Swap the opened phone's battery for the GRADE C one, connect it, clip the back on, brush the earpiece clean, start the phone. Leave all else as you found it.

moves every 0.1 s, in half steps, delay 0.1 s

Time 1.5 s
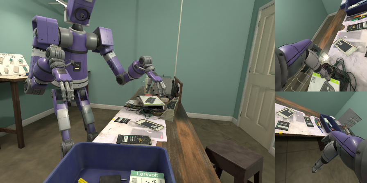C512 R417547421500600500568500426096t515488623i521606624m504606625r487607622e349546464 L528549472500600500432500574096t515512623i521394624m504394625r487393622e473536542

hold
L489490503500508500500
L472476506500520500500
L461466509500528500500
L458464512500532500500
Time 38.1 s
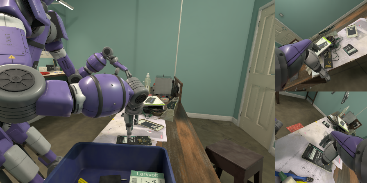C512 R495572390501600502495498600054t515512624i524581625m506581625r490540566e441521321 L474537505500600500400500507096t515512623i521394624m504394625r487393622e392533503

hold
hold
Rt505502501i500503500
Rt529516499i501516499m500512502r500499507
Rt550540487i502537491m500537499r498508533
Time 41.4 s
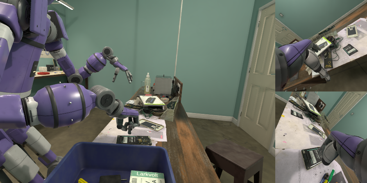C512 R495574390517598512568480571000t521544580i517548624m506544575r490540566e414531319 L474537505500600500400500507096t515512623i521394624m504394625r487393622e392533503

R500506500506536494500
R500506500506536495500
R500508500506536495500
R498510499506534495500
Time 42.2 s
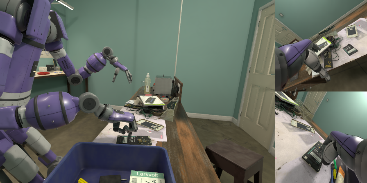C512 R495578389529595510590469530000t521544580i517548624m506544575r490540566e393544344 L474537505500600500400500507096t515512623i521394624m504394625r487393622e392533503

R499514502
R499510502
R500506500i499503501
Ri499504502
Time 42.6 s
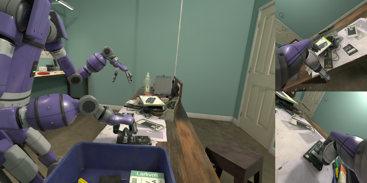C512 R496580389530595509590469529000t521544580i517548624m506544575r490540566e392544345 L474537505500600500400500507096t515512623i521394624m504394625r487393622e392533503

R500506500
Ri500502501
Ri500499500
R500498500i500498499
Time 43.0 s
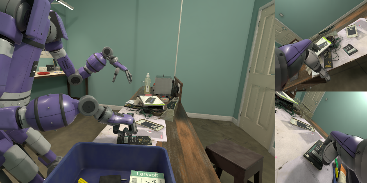C512 R496580389530595509590469529000t521544580i517549625m506544574r490540566e392544345 L474537505500600500400500507096t515512623i521394624m504394625r487393622e392533503

R500486500i500498499
R509472497
R523466493
R540472485
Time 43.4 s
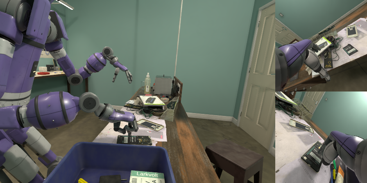C512 R497576389529595509591469529000t521544580i518545624m506544574r490540566e393544345 L474537505500600500400500507096t515512623i521394624m504394625r487393622e392533503

R557480478
R548488482
R524494491
hold
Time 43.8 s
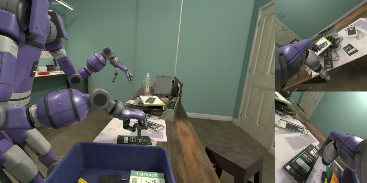C512 R506573385529595509591469529000t521544580i518545624m506544574r490540566e403544342 L474537505500600500400500507096t515512623i521394624m504394625r487393622e392533503

hold
R500502500
R504516501
R508530502
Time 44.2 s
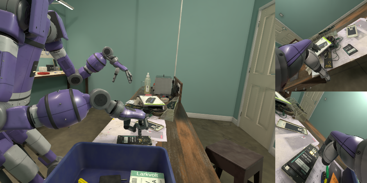C512 R506573385529595509591469529000t521544580i518545624m506544574r490540566e404544342 L474537505500600500400500507096t515512623i521394624m504394625r487393622e392533503

R506530502
R502520501
R500514500
R500514500
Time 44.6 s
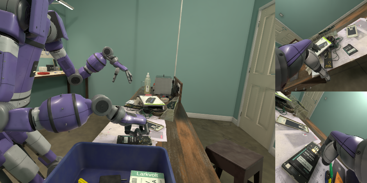C512 R507578386529595509591469529000t521544580i518545624m506544574r490540566e404544343 L474537505500600500400500507096t515512623i521394624m504394625r487393622e392533503

R500514500
R500512500
hold
R498508499i499505502
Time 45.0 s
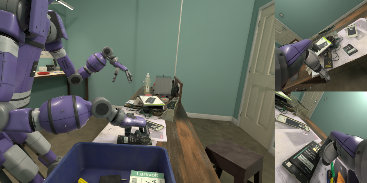C512 R508580386530595509590469529000t521544580i518545623m506544574r490540566e404544343 L474537505500600500400500507096t515512623i521394624m504394625r487393622e392533503

hold
Ri499503501
R501504498i499504501
R501478498
R500446500
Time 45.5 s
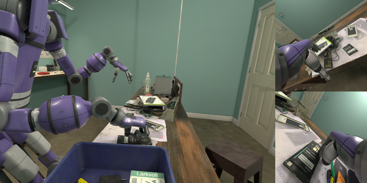C512 R507580386529595509591469529000t521544580i517547624m506544574r490540566e403544343 L474537505500600500400500507096t515512623i521394624m504394625r487393622e392533503

R500426500
R500428500i500502501
R500454500
Ri500501500
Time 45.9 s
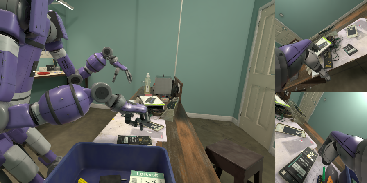C512 R507565386530595509590469529000t521544580i517548624m506544574r490540566e406544341 L474537505500600500400500507096t515512623i521394624m504394625r487393622e392533503

hold
hold
R503462499499498502500i500499500
R503424497498496506500i500498500
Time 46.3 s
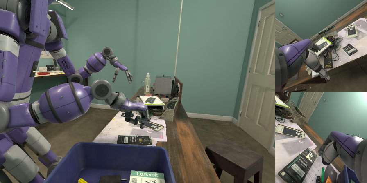C512 R507565385529595509591470529000t521544580i517548624m506544574r490540566e406544341 L474537505500600500400500507096t515512623i521394624m504394625r487393622e392533503

R503406497498492508500i500499500
R504418495496488511500i500501500
R505436491493484515500
R508452488490480518500i500501500
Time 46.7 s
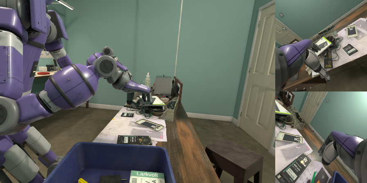C512 R508546384523597509590476536000t521544580i517547624m506544574r490540566e417541337 L474537505500600500400500507096t515512623i521394624m504394625r487393622e392533503

R509466486490478520500
R506474487490478520500i500502501
R506474487490476520500
R508476488491478520500
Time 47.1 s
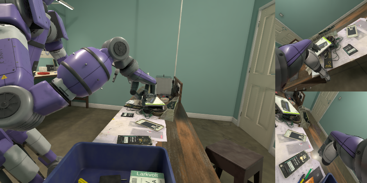C512 R509539381508600503585492552000t521544580i518546624m506544574r490540566e432533331 L474537505500600500400500507096t515512623i521394624m504394625r487393622e392533503

R505484491494486513500
hold
hold
hold
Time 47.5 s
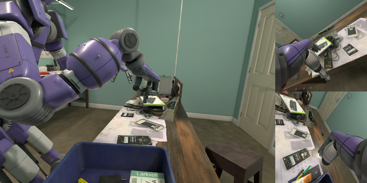C512 R509537380500600500581500559000t521544580i518548625m506544574r490540566e439528329 L474537505500600500400500507096t515512623i521394624m504394625r487393622e392533503

B500500499
B501503492
B501507478
B502511461
